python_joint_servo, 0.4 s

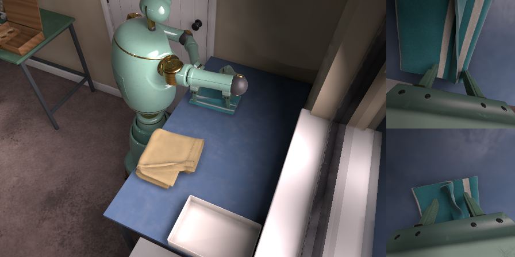R joints 106 53 -127 122 -135 80 -77, 414 -278 36, 11 -14 -98, -77 -64 1, 60. L joints 76 -13 -98 97 102 -109 96, 265 -139 35, 0 -1 -100, -77 -63 0, 60. Torso joints 297. Base. Camera -404 -1280 1338, 31 55 -77, 87 -49 0
right.servo_j([1.855, 0.919, -2.216, 2.126, -2.359, 1.388, -1.349])
right.gripper.move(0.060)
left.servo_j([1.318, -0.235, -1.718, 1.686, 1.777, -1.901, 1.678])
left.gripper.move(0.060)
torso.move(0.297)
base.move(0.000, 0.000, 0.000)

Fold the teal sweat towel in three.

right.servo_j([1.863, 0.921, -2.215, 2.130, -2.353, 1.393, -1.355])
right.gripper.move(0.080)
left.servo_j([1.326, -0.238, -1.715, 1.689, 1.787, -1.904, 1.684])
left.gripper.move(0.080)
